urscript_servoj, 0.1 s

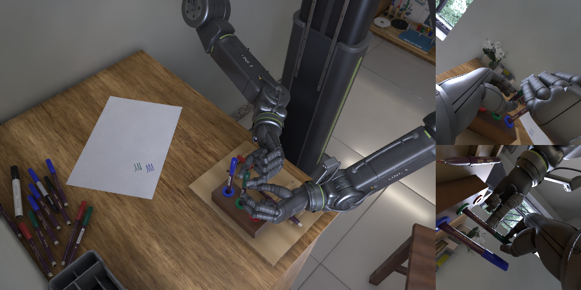R joints 28 0 -85 77 -72 -45 14, 460 186 150, 100 -3 0, 3 100 0, 1, tips 12 30 105, 13 50 105, 5 37 58, -8 35 51, -18 34 46. L joints 2 45 -45 81 34 37 93, 458 197 104, 37 -93 0, -93 -36 -3, 17, tips 12 -25 105, 20 -54 105, 6 -55 106, -8 -34 55, -18 -33 50. Torso joints 799. Base. Camera 788 415 763, -44 -42 -79, -71 71 2
servoj([0.4825, 0.0021, -1.4877, 1.3381, -1.2554, -0.7906, 0.2431]) # right
rq_move(252) # right
set_thumb([0.012, 0.030, 0.105]) # right
set_index([0.013, 0.050, 0.105]) # right
set_middle([0.005, 0.037, 0.058]) # right
set_ring([-0.008, 0.035, 0.051]) # right
set_little([-0.018, 0.034, 0.046]) # right
servoj([0.0321, 0.7888, -0.7916, 1.4110, 0.6018, 0.6531, 1.6212]) # left
rq_move(202) # left
set_thumb([0.012, -0.025, 0.105]) # left
set_index([0.020, -0.054, 0.105]) # left
set_middle([0.006, -0.055, 0.106]) # left
set_ring([-0.008, -0.034, 0.055]) # left
set_little([-0.018, -0.033, 0.050]) # left
set_torso([0.799])
set_base([0.000, 0.000, 0.0000])

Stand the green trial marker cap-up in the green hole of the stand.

servoj([0.4785, 0.0049, -1.4894, 1.3448, -1.2562, -0.7943, 0.2392]) # right
rq_move(248) # right
set_thumb([0.012, 0.029, 0.105]) # right
set_index([0.013, 0.051, 0.105]) # right
set_middle([0.005, 0.036, 0.058]) # right
set_ring([-0.009, 0.035, 0.051]) # right
servoj([-0.0660, 0.8526, -0.7114, 1.4999, 0.6356, 0.6088, 1.5126]) # left
set_thumb([0.013, -0.025, 0.105]) # left
set_ring([-0.008, -0.034, 0.054]) # left
set_base([0.000, 0.000, -0.0001])
